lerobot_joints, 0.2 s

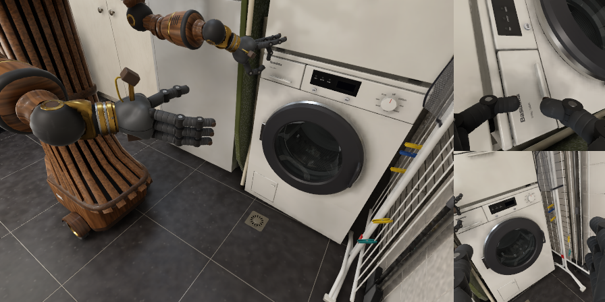R joints 18 5 65 94 -60 4, 671 -86 891, 53 85 -7, 83 -53 -16, 126, tips 0 -75 145, 23 74 147, 0 74 147, -23 74 147. L joints 3 7 92 -45 -57 62, 602 433 841, 59 66 -47, -32 -35 -88, 20, tips 0 20 129, 23 -100 132, 0 -18 131, -23 -99 132. Torso joints 791. Camera 962 -430 1133, -40 68 -61, 84 54 5
{"right_j1.pos": 18.4, "right_j2.pos": 5.0, "right_j3.pos": 65.4, "right_j4.pos": 93.7, "right_j5.pos": -59.9, "right_j6.pos": 4.2, "right_grip.pos": 100, "right_thumb_x.pos": 0.0, "right_thumb_y.pos": -75.3, "right_thumb_z.pos": 145.1, "right_index_x.pos": 23.0, "right_index_y.pos": 73.6, "right_index_z.pos": 146.7, "right_middle_x.pos": 0.0, "right_middle_y.pos": 73.6, "right_middle_z.pos": 146.7, "right_ring_x.pos": -23.0, "right_ring_y.pos": 73.6, "right_ring_z.pos": 146.7, "left_j1.pos": 3.3, "left_j2.pos": 6.5, "left_j3.pos": 91.9, "left_j4.pos": -45.2, "left_j5.pos": -57.4, "left_j6.pos": 62.1, "left_grip.pos": 16, "left_thumb_x.pos": 0.0, "left_thumb_y.pos": 20.2, "left_thumb_z.pos": 129.1, "left_index_x.pos": 23.0, "left_index_y.pos": -99.5, "left_index_z.pos": 131.9, "left_middle_x.pos": 0.0, "left_middle_y.pos": -17.5, "left_middle_z.pos": 130.7, "left_ring_x.pos": -23.0, "left_ring_y.pos": -99.5, "left_ring_z.pos": 131.9, "t1.pos": 791.3}

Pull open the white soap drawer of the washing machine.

{"right_j1.pos": 18.4, "right_j2.pos": 5.0, "right_j3.pos": 65.4, "right_j4.pos": 93.7, "right_j5.pos": -59.9, "right_j6.pos": 4.2, "right_grip.pos": 100, "right_thumb_x.pos": 0.0, "right_thumb_y.pos": -75.3, "right_thumb_z.pos": 145.1, "right_index_x.pos": 23.0, "right_index_y.pos": 73.6, "right_index_z.pos": 146.8, "right_middle_x.pos": 0.0, "right_middle_y.pos": 73.6, "right_middle_z.pos": 146.8, "right_ring_x.pos": -23.0, "right_ring_y.pos": 73.6, "right_ring_z.pos": 146.8, "left_j1.pos": 3.3, "left_j2.pos": 6.5, "left_j3.pos": 92.0, "left_j4.pos": -45.2, "left_j5.pos": -57.4, "left_j6.pos": 62.2, "left_grip.pos": 15, "left_thumb_x.pos": 0.0, "left_thumb_y.pos": 19.7, "left_thumb_z.pos": 129.5, "left_index_x.pos": 23.0, "left_index_y.pos": -101.9, "left_index_z.pos": 129.5, "left_middle_x.pos": 0.0, "left_middle_y.pos": -17.8, "left_middle_z.pos": 130.9, "left_ring_x.pos": -23.0, "left_ring_y.pos": -101.9, "left_ring_z.pos": 129.5, "t1.pos": 766.1}
